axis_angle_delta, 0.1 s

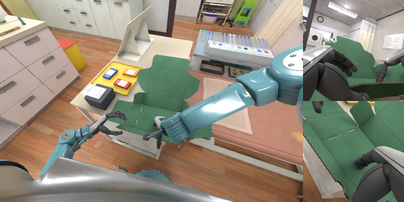R 329 27 33, -27 7 -96, 93 28 -24, 96, tips 15 -13 123, 21 106 124, 5 107 125. L 329 197 55, 12 -93 -34, -88 6 -48, 51, tips 16 -14 124, 21 -80 126, 4 -80 125. Base. Head 12 54. Camera 146 14 553, 57 12 -81, 21 -98 0

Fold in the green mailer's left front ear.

right position: -0.1 0.1 -0.7; rotation: -0.02 0.97 0.25 1.9; thumb: 0.1 0.1 0.0; index: 0.0 0.0 0.0; middle: 0.1 1.1 -0.1
left position: 3.0 -0.3 1.2; rotation: -0.07 0.92 -0.38 0.2; gripper: 5.2; thumb: 0.0 0.0 0.0
base: 0.0 0.0 0.0
